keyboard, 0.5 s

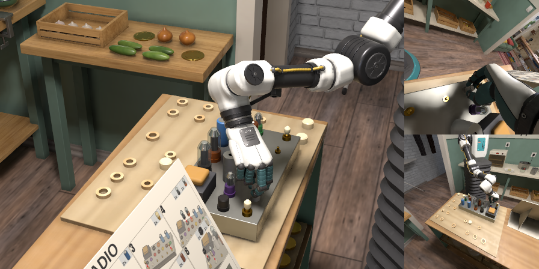R 112 788 1039, -1 100 -1, 43 0 -90, 6, tips 13 37 123, 23 57 125, 6 58 125, -10 43 56, -22 42 51. Base. Camera 882, 0 53 85, 100 0 0

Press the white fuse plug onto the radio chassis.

> d1 f10 w1 x6
